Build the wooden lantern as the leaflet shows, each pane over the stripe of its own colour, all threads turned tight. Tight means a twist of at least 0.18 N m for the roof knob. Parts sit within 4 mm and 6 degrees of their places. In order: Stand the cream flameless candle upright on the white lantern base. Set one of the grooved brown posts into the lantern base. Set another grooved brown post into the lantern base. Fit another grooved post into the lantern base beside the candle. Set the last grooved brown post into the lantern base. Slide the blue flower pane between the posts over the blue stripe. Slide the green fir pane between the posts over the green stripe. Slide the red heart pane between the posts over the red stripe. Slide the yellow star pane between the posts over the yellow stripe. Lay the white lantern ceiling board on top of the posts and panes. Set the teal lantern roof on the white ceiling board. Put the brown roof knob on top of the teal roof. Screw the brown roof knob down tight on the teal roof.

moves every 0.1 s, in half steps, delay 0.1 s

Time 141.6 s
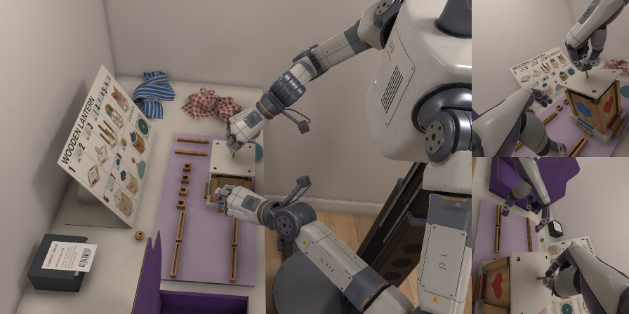C546 R514694444472593522429496429000t515541624i517555625m506544569r490540561l480538555e574673524 L516707404485589542586533462082t515502624i524405625m507405625r490460566l479461560e596667309

R500502500498500499500
R500506500
R499510502498500499500
R498512499497500500500
R498512499
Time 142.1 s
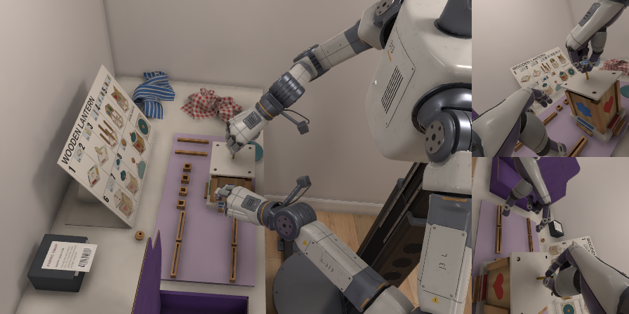C546 R514696444473594521429495429000t515541624i517555625m506544569r490540561l480538555e575673525 L516707404485589542586533462082t515502624i524405625m507405625r490460566l479461560e596667309

R500510500498500499500
R500510500
R500510500
R500508500
R500508500
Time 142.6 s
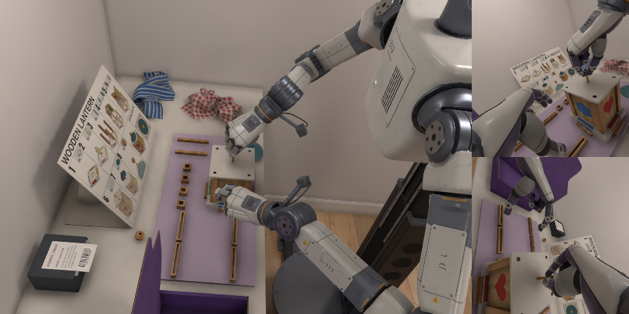C546 R514698444473594520429495429000t515541624i517555625m506544569r490540561l480538555e576673525 L516707404485589542586533462082t515502624i524405625m507405625r490460566l479461560e596667309

R500510500
R501510498
R501508498
hold
hold
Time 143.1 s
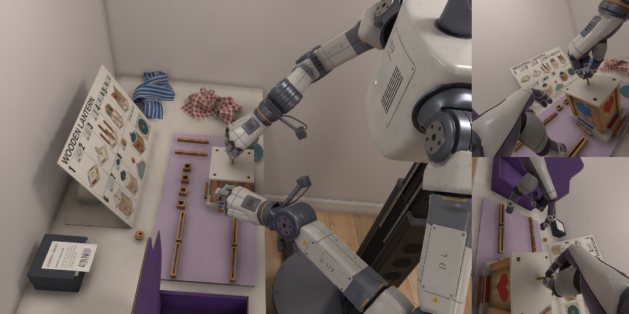C546 R514700444473594520429495429000t515541624i517555625m506544569r490540561l480538555e577674525 L516707404485589542586533462082t515502624i524405625m507405625r490460566l479461560e596667309

R500500500
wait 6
Rt501508497i501492497l499500500
Rt500501500i500499500l500500501
Rt500498500i500502500l501500500
Rt500496500i500504500l501500500
Rt500488500i499511500m500500501r500500501l500500501
Rt501483500i499516500m500500502r500500502l500501503
Rt501487500i499510500m500499503r500500503
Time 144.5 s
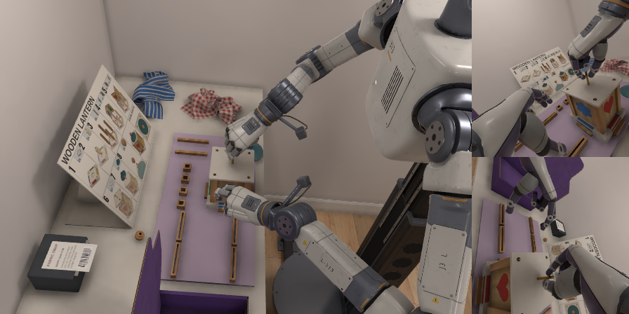C546 R514700444473594520429495429003t514535624i516561625m506544569r490540561l479538555e577674525 L516707404485589542586533462082t515502624i524405625m507405625r490460566l479461560e596667309

Rm500499503l500501503
Rm500500502r500500502
Rm500501502r500500502
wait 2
R500490500m500500501
R502476501
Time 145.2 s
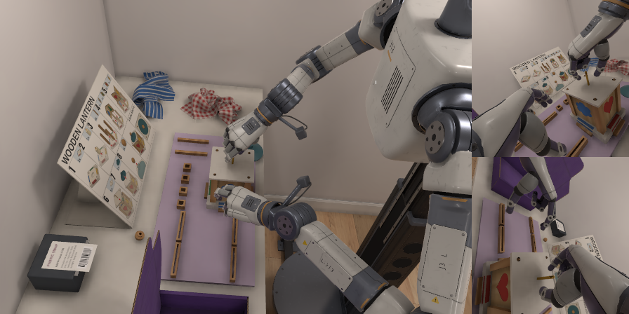C546 R514700444473594520429495429021t515522624i515571625m506543574r490540566l479539559e577674525 L516707404485589542586533462082t515502624i524405625m507405625r490460566l479461560e596667309

R500460500
R500450500
R500450514
R502462538
R503480551
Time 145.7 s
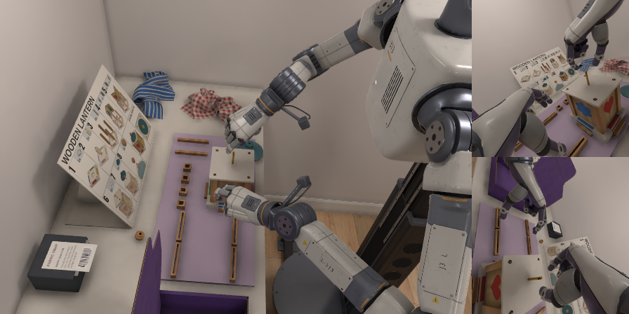C546 R514691445473594520429495429021t515522624i515571625m506543574r490540566l479539559e574672525 L516707404485589542586533462082t515502624i524405625m507405625r490460566l479461560e596667309

R503498547
R501506533
hold
hold
hold
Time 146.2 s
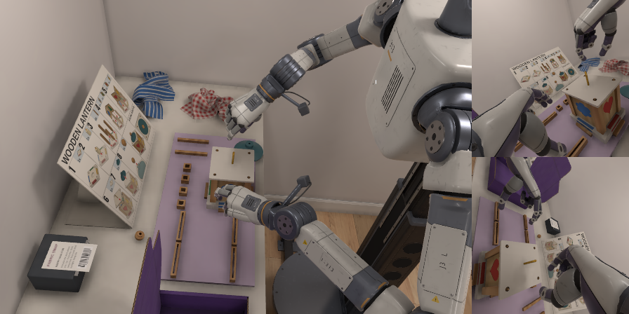C546 R515689454473594520429495429021t515522624i515571625m506543574r490540566l479539559e578668534 L516707405485589542586533462082t515502624i524405625m507405625r490460566l479461560e596667309

hold
hold
Ri500501500
Rt500494501i501509502m499501507
Rt500482501i503519502m498511531
